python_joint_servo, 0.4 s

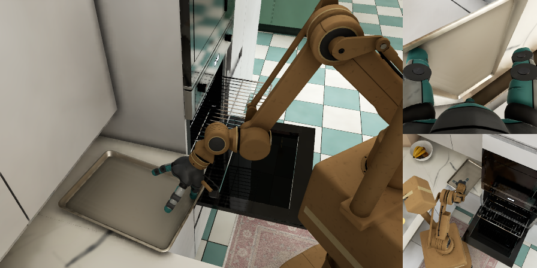R joints -59 49 156 17 56 -29, 318 568 71, 9 60 -79, 11 78 61, 133, tips 0 -80 120, 70 40 120, -70 40 120. Torso joints 192. Camera -274 791 874, 65 -35 -68, -47 -88 0
arm.servo_j([-1.022, 0.861, 2.729, 0.289, 0.971, -0.499])
arm.gripper.move(0.133)
arm.move_thumb(0.000, -0.080, 0.120)
arm.move_index(0.070, 0.040, 0.120)
arm.move_middle(-0.070, 0.040, 0.120)
torso.move(0.192)

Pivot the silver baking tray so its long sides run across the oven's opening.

arm.servo_j([-1.078, 0.825, 2.780, 0.326, 1.050, -0.611])
arm.move_thumb(0.000, -0.081, 0.119)
